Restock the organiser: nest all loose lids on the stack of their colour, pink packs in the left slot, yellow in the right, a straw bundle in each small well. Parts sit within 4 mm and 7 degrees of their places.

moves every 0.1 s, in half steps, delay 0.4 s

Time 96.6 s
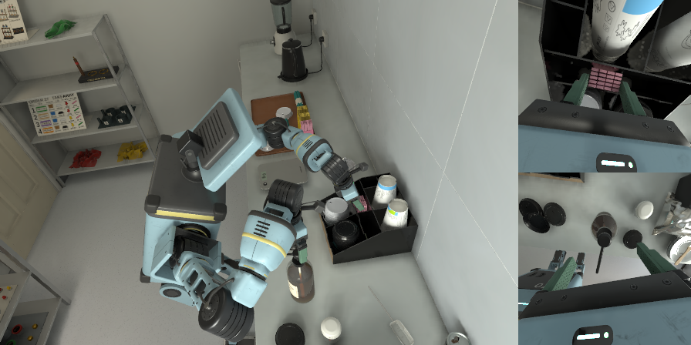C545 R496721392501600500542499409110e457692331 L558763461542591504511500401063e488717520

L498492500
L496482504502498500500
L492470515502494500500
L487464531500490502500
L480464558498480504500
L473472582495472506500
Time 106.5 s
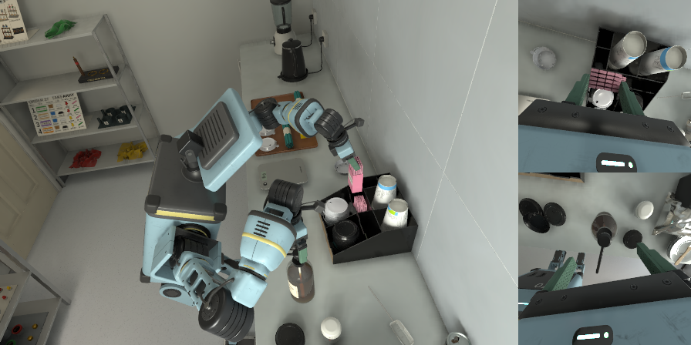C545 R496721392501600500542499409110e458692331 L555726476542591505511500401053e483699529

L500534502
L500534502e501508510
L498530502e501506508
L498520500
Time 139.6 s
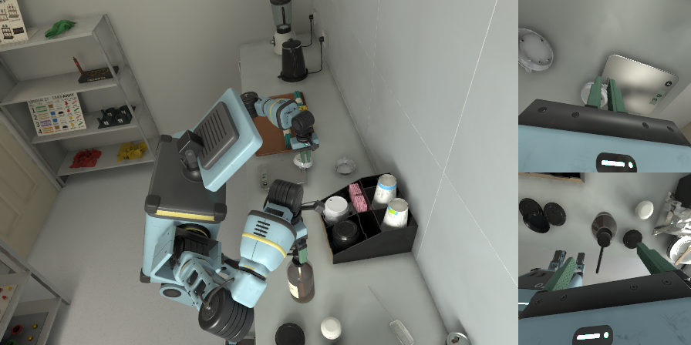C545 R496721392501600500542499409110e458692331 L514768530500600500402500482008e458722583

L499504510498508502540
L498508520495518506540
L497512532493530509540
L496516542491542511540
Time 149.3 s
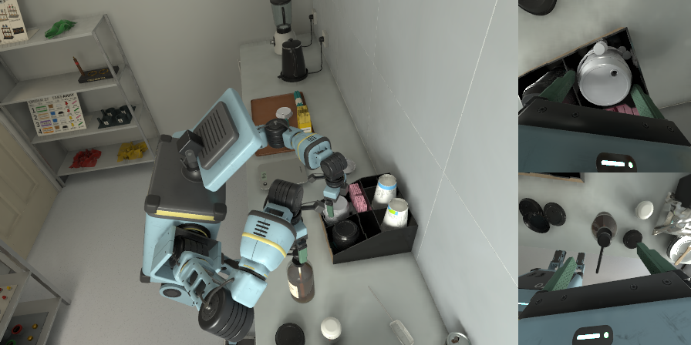C545 R496721392501600500542499409110e457692331 L538772468504600499548499588102e488724529

L494466538502460500500e493476527
L493478550502448500500e492482537
L492490555502440500500e489490543
L492492557502438498500
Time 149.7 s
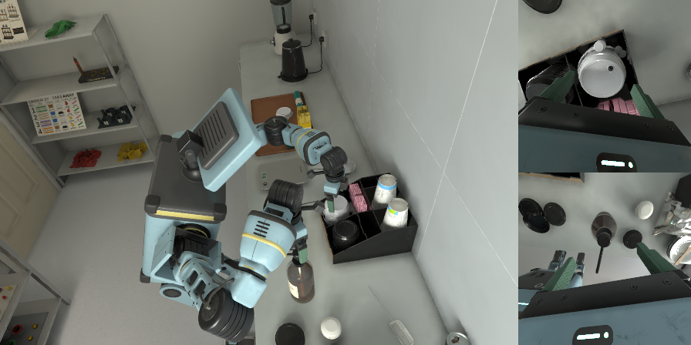C545 R496721392501600500542499409110e457692331 L538765469504600501541498591102e488721529

L492494559504436498500
L492496557504436498500
L492494557502436496500
L492494557502438496500e486492539
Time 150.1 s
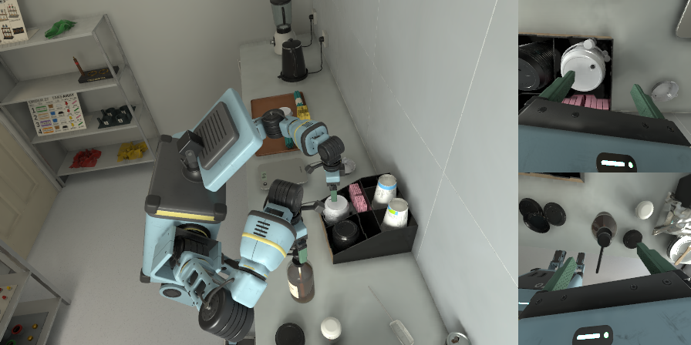C545 R496721392501600500542499409110e458692331 L536760480504600504502496600102e486717537

L492496559502436496500e484488539
L492496557505438494500
L492494557505438494500
L492494559503436494500
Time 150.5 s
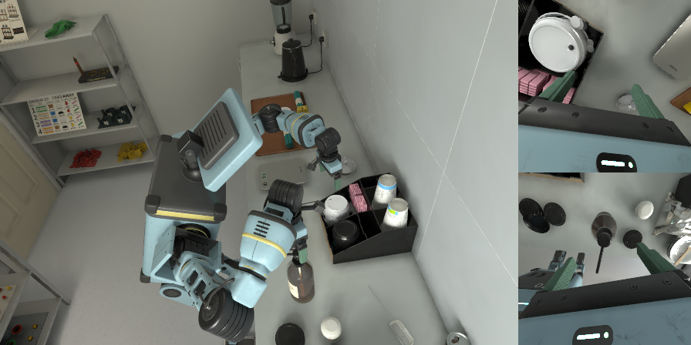C545 R496721392501600500542499409110e458692331 L534759493503600508455494589102e483716546

L492496559503436494497
L490496559505438492496
L492494557505438492500e479490532
L492494557505438490500
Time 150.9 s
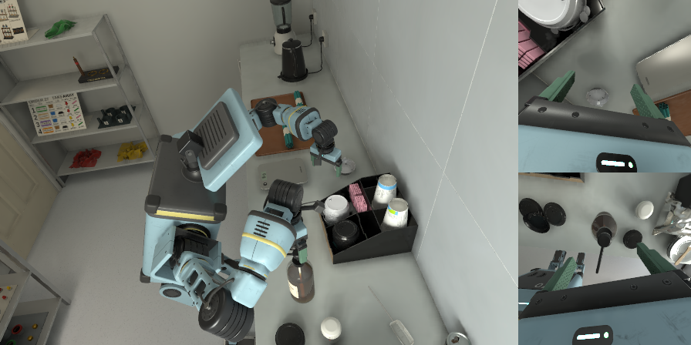C545 R496721392501600500542499409110e458692331 L533758506502599512419495558102e480715554

L492494557505438490500
L492498557503438490500
L492496557503438488497
L492496557505438488496
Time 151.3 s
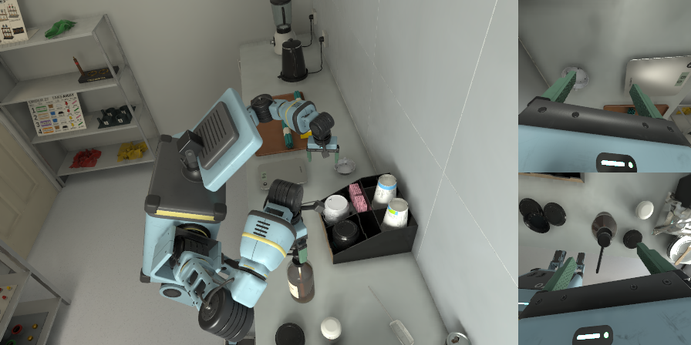C545 R496721392501600500542499409110e457692331 L531757519502599516401499514098e475714562

L492494557505438488500e475484526
L492494559505438488500e473480525
L492494557503438486497
L492494557503438486496
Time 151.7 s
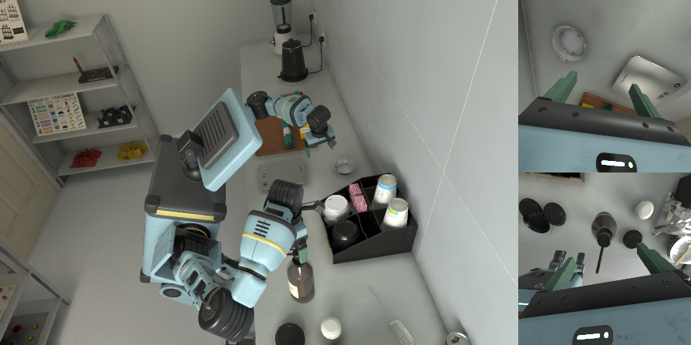C545 R496721392501600500542499409110e457692331 L529756531501598520406508468094e470714569

L492496559505440486500
L492496557506440485500
L492496557506438485500
L492494559506438485500
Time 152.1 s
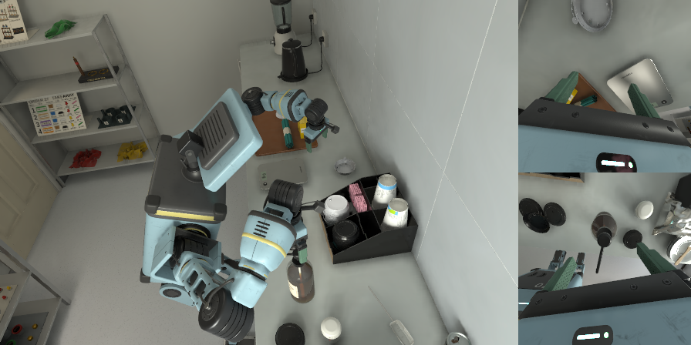C545 R496721392501600500542499409110e458692331 L528755544500597523432518429090e465712575

L492494557506440483497e476496520
L492494557506440483496e474496519
L492494557506440483500e476498518
L492496557506440483500
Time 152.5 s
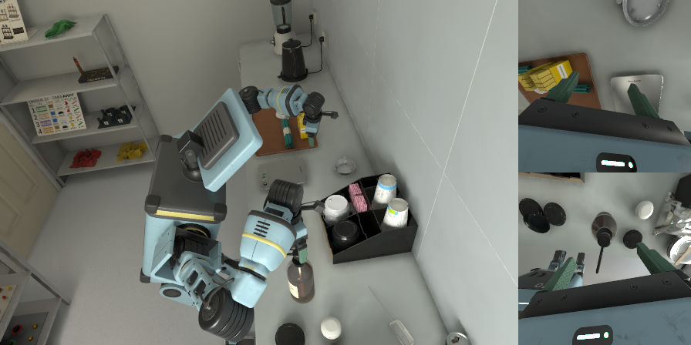C545 R496721392501600500542499409110e458692331 L526754557500596528474526407090e460713580

L492496559506440481500
L492496559506440479500
L492494559506440479500
L492494557506442479500
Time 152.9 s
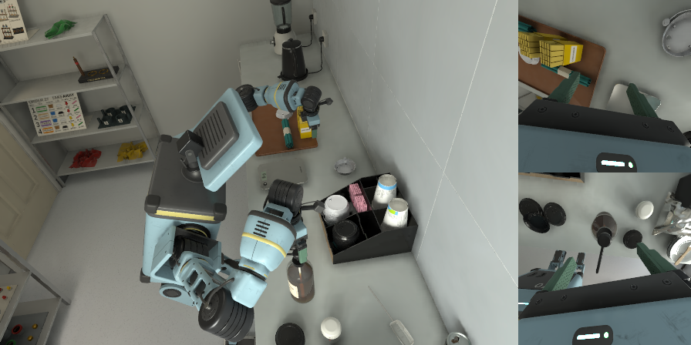C545 R496721392501600500542499409110e458692331 L524753570499595531521531407086e455713584

L492494557506442479500
L492494557506442479500e485496510
L492494559507442477500
L492494557507442477500
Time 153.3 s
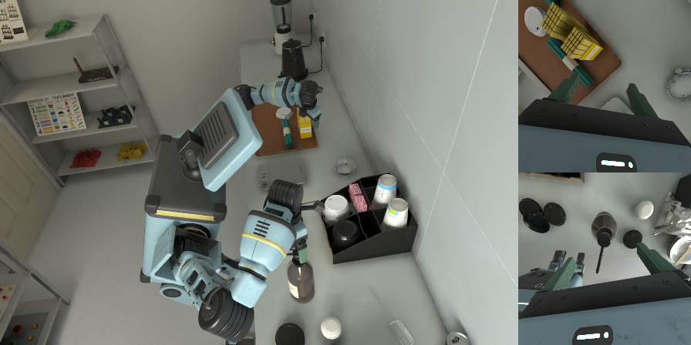C545 R496721392501600500542499409110e458692331 L523751583499594535564528428086e451714587

L492494557507442477500
L493496552506448479500
L493496544506458481500
L495496530505470486500
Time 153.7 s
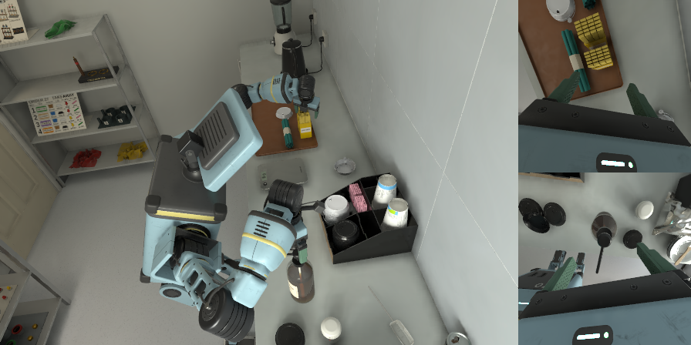C545 R496721392501600500542499409110e458692331 L521750595498592539592517464086e448714589

L496498520503480492500
L499500508502492496500
hold
L500500500500500500500
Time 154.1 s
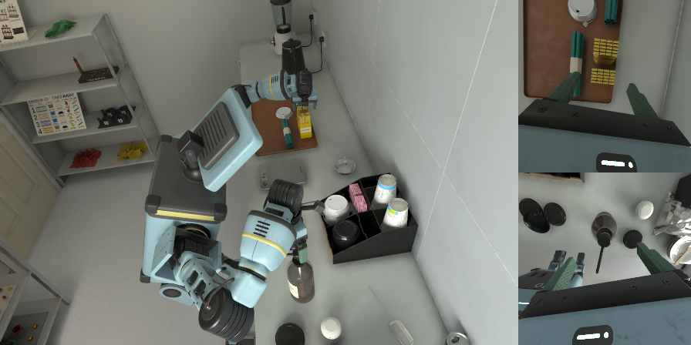C545 R496721392501600500542499409110e458692331 L519749606497591542600503500086e445715591

hold
L500500500500500500497
L500506498500500500496
L500514498
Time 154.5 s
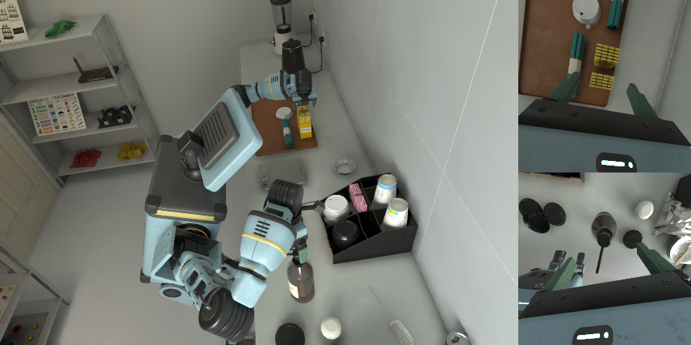C545 R496721392501600500542499409110e458692331 L519749608497590543600500507086e445716591

L500524498500500500497
L500532496
L500538496498500500497
L500536496e494504503
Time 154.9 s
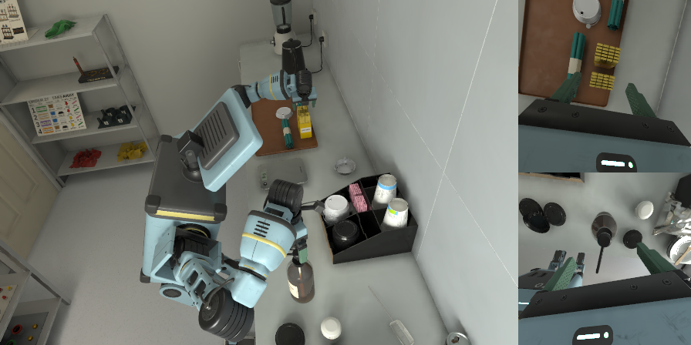C545 R496721392501600500542499409110e458692331 L519750607497591542600500507082e445716591

L498530496500500500497e498500502
L498522498e500508502
L498516500500500500497e500508502
L500508500
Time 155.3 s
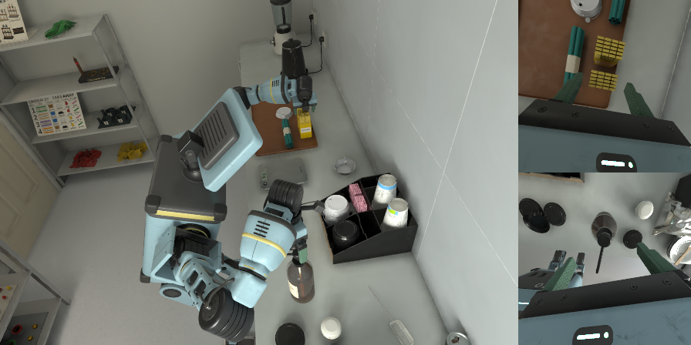C545 R496721392501600500542499409110e458692331 L519757607497591542600500507076e444718592

L502500500500500500497
L500502500
hold
L500500500500500500497
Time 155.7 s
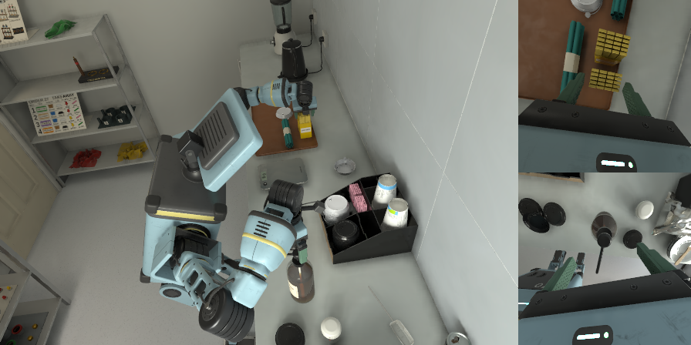C545 R496721392501600500542499409110e458692331 L519761606497591542600500507070e444720592

hold
L500500500500500500497
hold
L500500500500500500497
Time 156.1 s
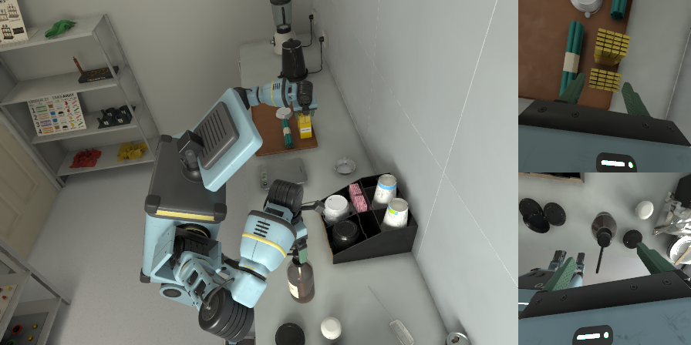C545 R496721392501600500542499409110e458692331 L519762606497591542600500507064e444719592

hold
L500500500500500500497
hold
L500500500500500500497
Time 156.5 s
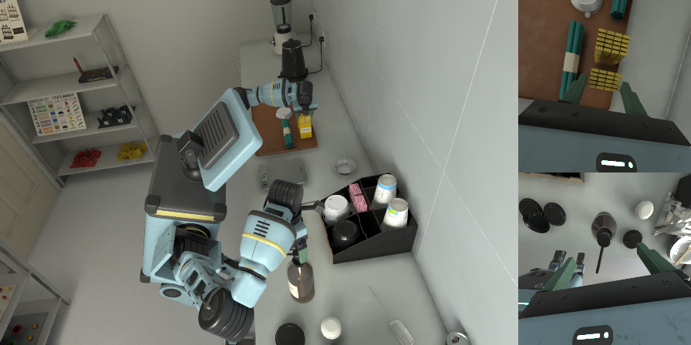C545 R496721392501600500542499409110e458692331 L519762606497591542600500507058e444719592

hold
hold
hold
L500492500
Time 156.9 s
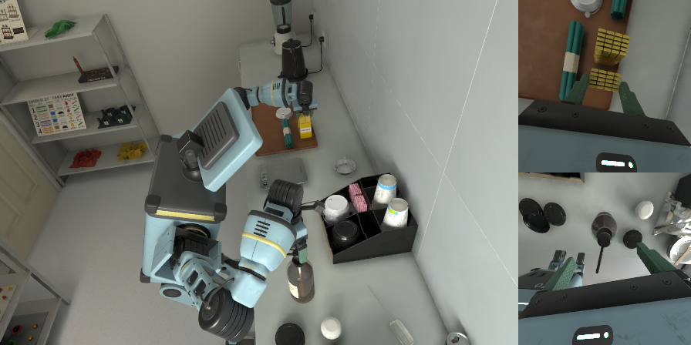C545 R496721392501600500542499409110e458692331 L519762606497591542600500507054e444719592

L498482496
L492468483
L484458464
L472450441
L464446420
Re500500500 L462444403498498500500e494466497
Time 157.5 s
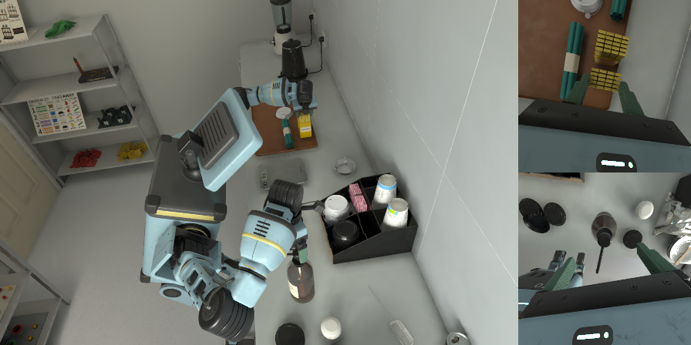C545 R496721392501600500542499409110e458692331 L519760606497591542600500507053e444719592

L465444396e499444488
L465444392e504430480
L463446392e505430476
L459446391e507430471
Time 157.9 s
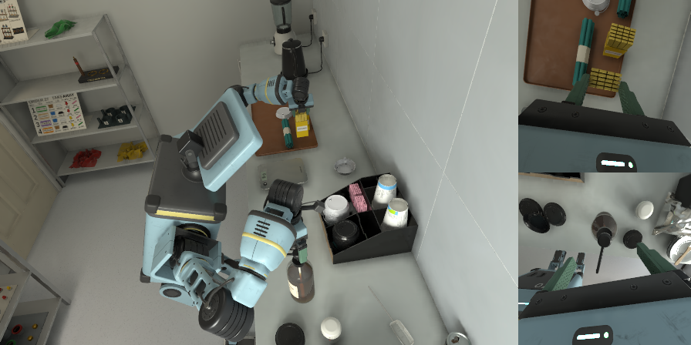C545 R496721392501600500542499409110e458692331 L513750594497591542600500507053e442716593

L453450392e506430466
L449450394e502428464
L444452398e500432462
L445458408e500442464
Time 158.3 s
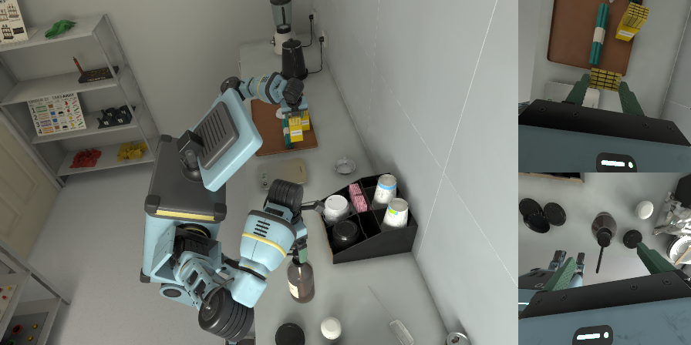C545 R496720392501600500542499409110e457692331 L505737571497591542600499507053e442703589

L452464423e499454468
L465472446e499466476
L477484467
L490492483
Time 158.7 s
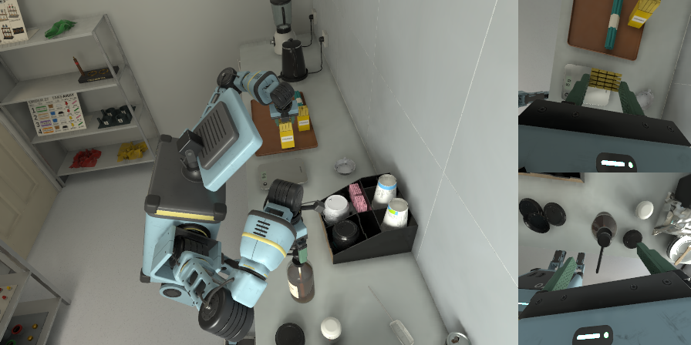C545 R496721392501600500542499409110e458692331 L494727549497591542600500507053e443688582

L497498494
hold
hold
B500501497
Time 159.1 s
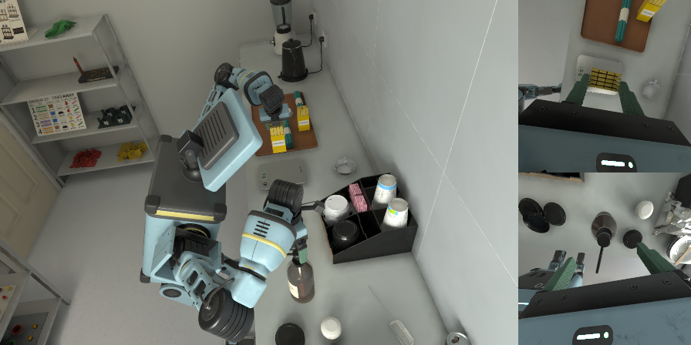C545 R496721392501600500542499409110e458692331 L486721537497590542600500507053e443681576

B499502490
B497505479
B496508467
B495511456
B494512447
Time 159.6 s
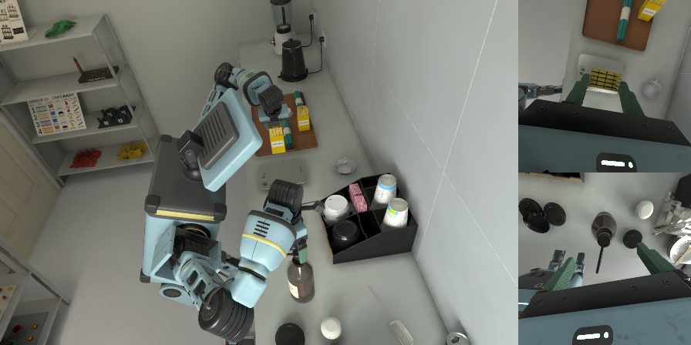C545 R496721392501600500541499409110e457692331 L486721536497591542600500507053e443680576

B492514438
B492516432
B492518427
B492518424
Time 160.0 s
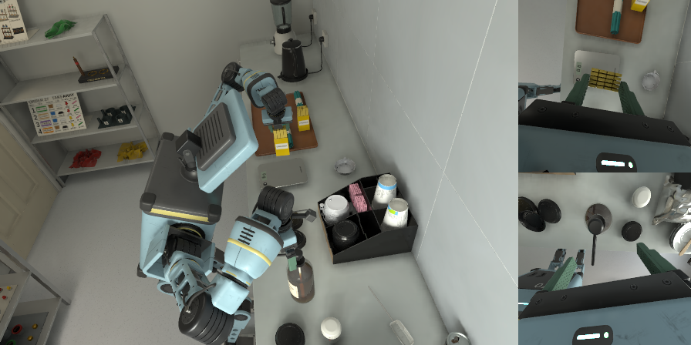C545 R488721386501600500533499406110e444692329 L491721530501591542600500498053e452680574

B491518423
B491518423
B492518424
B492517428
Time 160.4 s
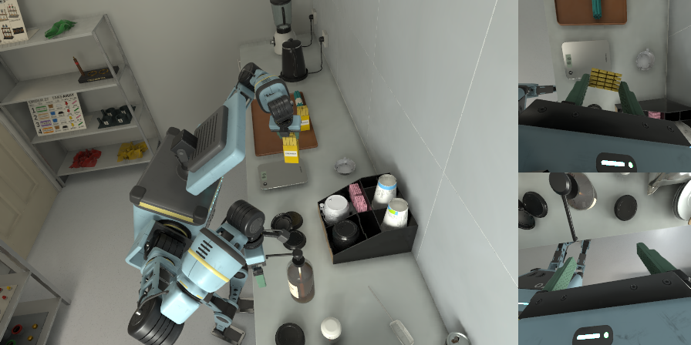C545 R468721376501600500513499401110e414692329 L500721516509591541598500478053e472680567

B492516433
B493514440
B494512448
B495510458
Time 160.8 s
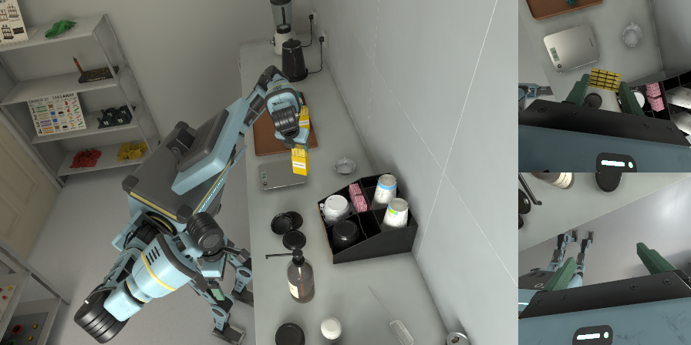C545 R444721369501600499489499401110e379692336 L508721498519591538590500456053e492680554

B496508468
B498505479
B499502491
L500500498
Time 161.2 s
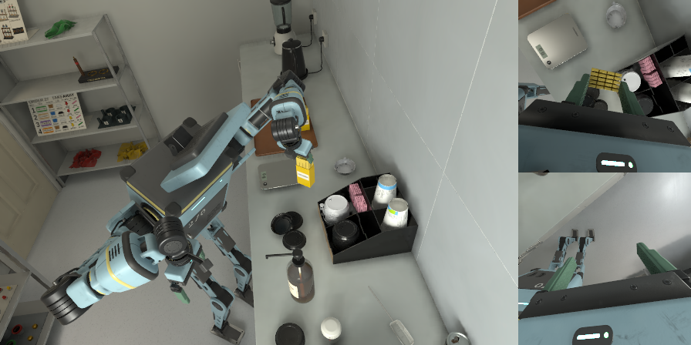C545 R424721368500600499471499404110e354692347 L511721483525591534580500440053e505680541

hold
hold
hold
R511502507500496498500 L511500493500504500500
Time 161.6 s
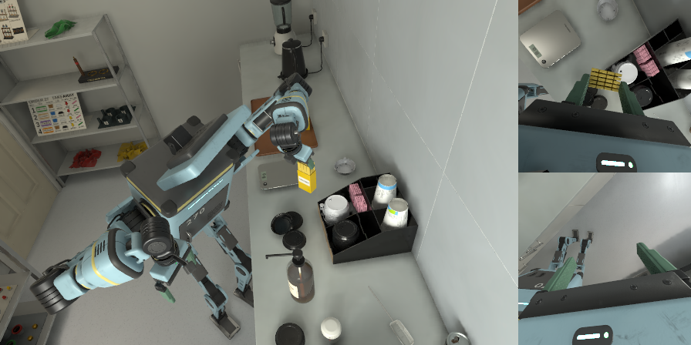C545 R417721369500600499465499406110e346692353 L511721477528591532575500434053e510680535

R526506517502490498500 L524500484500510500500
R549512531502480496500 L543500472500518502500
R570516546503474494500 L560500462498526502500
R584520563503468492500e574480506 L577502452498532502500
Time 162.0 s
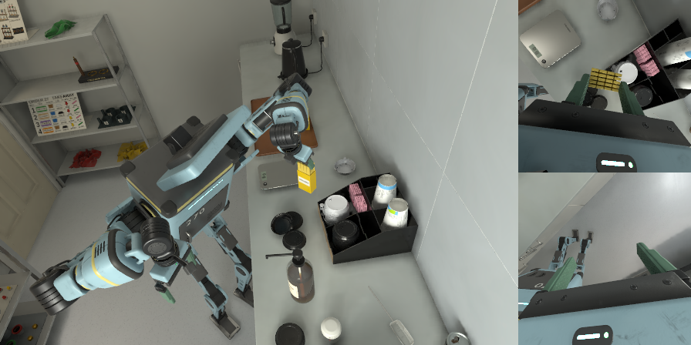C545 R417721368500600499465499406110e346692353 L511721477528591532576500435053e509680536

R591522574503464490500e581480511 L586502445498536500500
R590522582503462490500e587486513 L590500443498540500500
R585522587503462490500e591490518 L590500443498542500500
R583522593503462488500e588492521 L591500441500542498500
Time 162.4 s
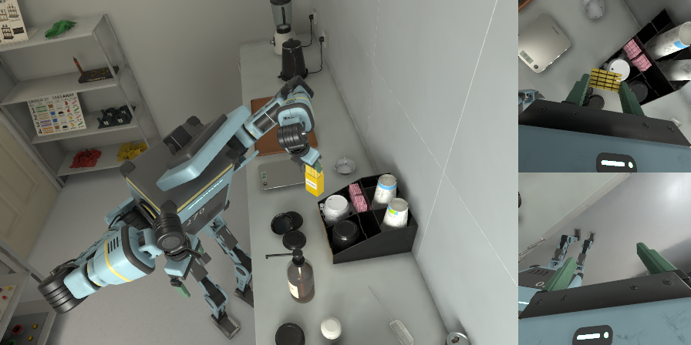C545 R427723375503600501478502403110e355690352 L520721472530591528567501425053e511682533

R576524597503462488500e588498525 L588500443500540496500
R570528598503462488500e585502529 L582500448500536496500
R564536597501464488500e583506533 L569500455500530496500
R558548597499464488500e579510534 L550498467500522496500
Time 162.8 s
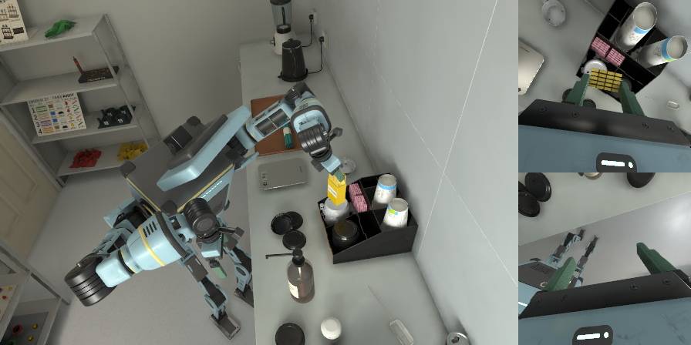C545 R446728392509600504506504400110e374686355 L539721459536592517543500410053e514686526

R552558594499466488500 L530500481498514496500
R546566593499466486500 L513498491
R542570593499466486500
R539574591499466486500
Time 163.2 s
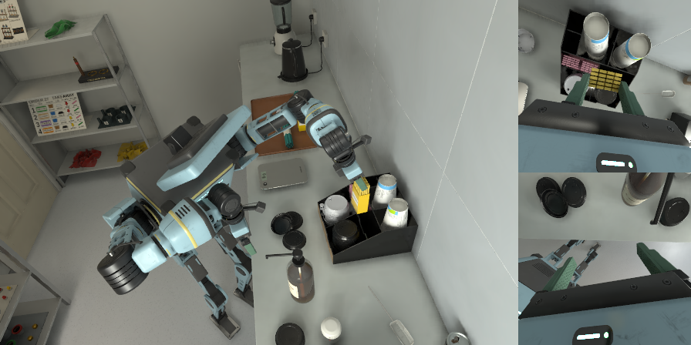C545 R462734413514599509534503406110e393686362 L556722448540591508518501402053e516688517

R537576588497466486500
R533580588497464486500e563530551
R531578588497464486500e559534552 L500500500
R528572579496468485500
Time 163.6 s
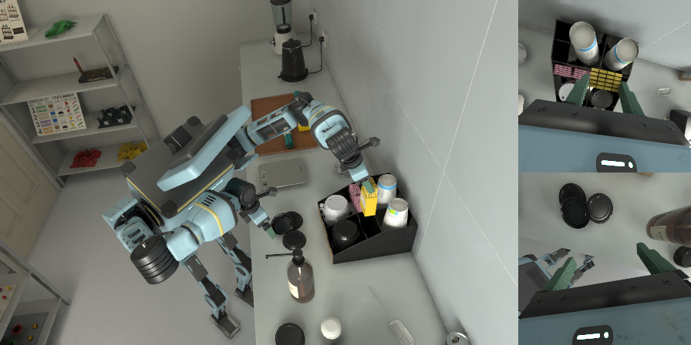C545 R472748434521597512557498418110e410691370 L560722445542591505512500401053e516689516

R521562565495472487500
R515544544497480490500
R509528527499488494500
R505512513500494498500
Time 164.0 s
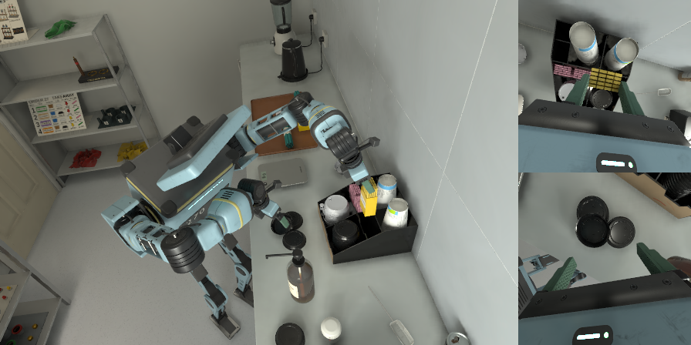C545 R480765453526595517576490436110e424699381 L560722445542591504512499401053e516689516

R502504502
hold
hold
L498504500500502500500
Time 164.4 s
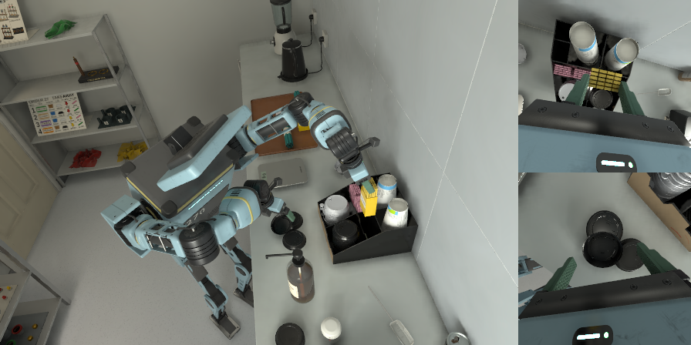C545 R484775464530594518584483449110e431705389 L560722445542591504512500401053e516689516

L496512498
L496520496
R500500500 L498526496502500500500e502504500
L498530498e502504504
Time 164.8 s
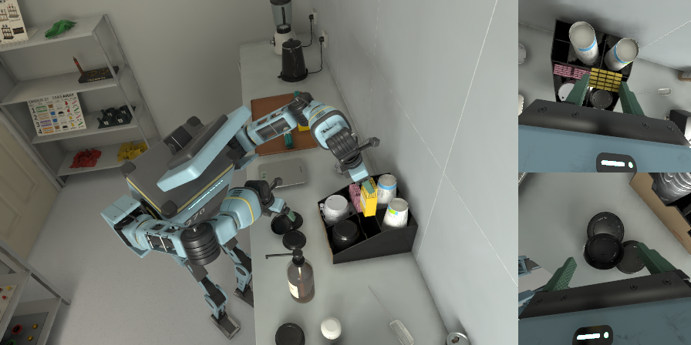C545 R484776464530594519585483450110e431705389 L560722445542591504512500401053e516689516

L500530498
L502530500
L504530502
L502534502
